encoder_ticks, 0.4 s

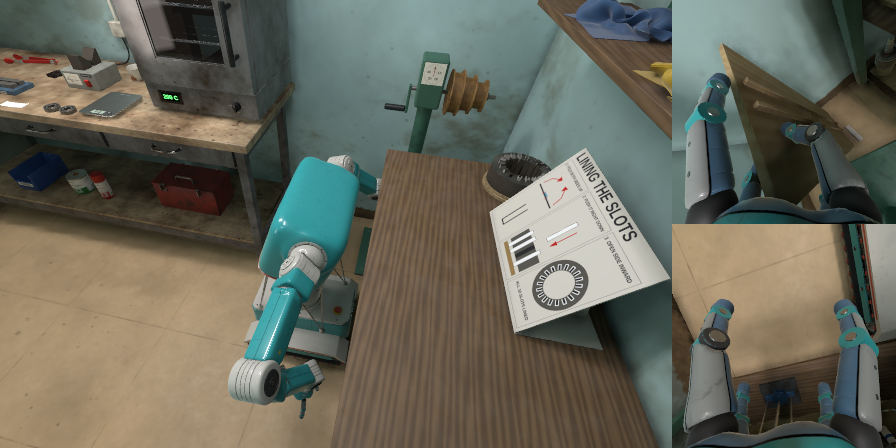R joints -26 91 -26 127 52 -46 17, 103 -470 358, -25 1 -97, 86 45 -22, 126, tips 0 -73 123, 72 0 123, 0 72 123, -72 0 123. L joints 45 37 4 75 28 -54 89, 719 464 501, 76 6 -64, 0 -99 -10, 3, tips 0 5 122, 75 0 122, 0 -12 122, -88 0 115. Torso joints 93. Base. Camera 271 -837 1605, -11 70 -71, 98 19 3
1751,3087,1753,3497,2640,1529,2246,126,0,-73,123,72,0,123,0,72,123,-72,0,123,2560,2469,2095,2907,2363,1429,3062,3,0,5,122,75,0,122,0,-12,122,-88,0,115,93,0,0,2048

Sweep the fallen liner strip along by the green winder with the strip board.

1750,3087,1753,3496,2640,1530,2246,126,0,-73,123,72,0,123,0,72,123,-72,0,123,2564,2464,2100,2913,2340,1430,3083,0,0,-18,104,75,0,122,0,23,92,-84,0,118,94,0,0,2048
